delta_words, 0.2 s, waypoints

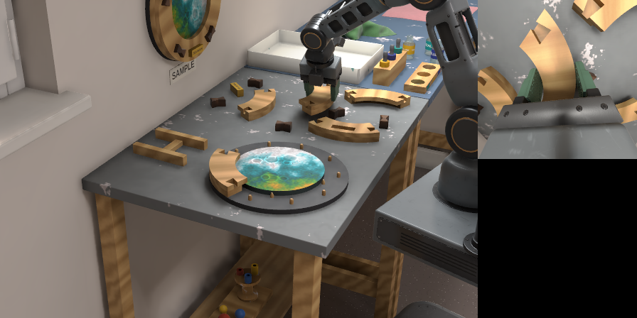R 214 698 1693, 13 95 30, 91 0 -41, 57. Base. Camera 749, 0 47 88, 100 1 0

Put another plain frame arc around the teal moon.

R left 2 up 24 near 9 ccw 2 close 12 B500500500
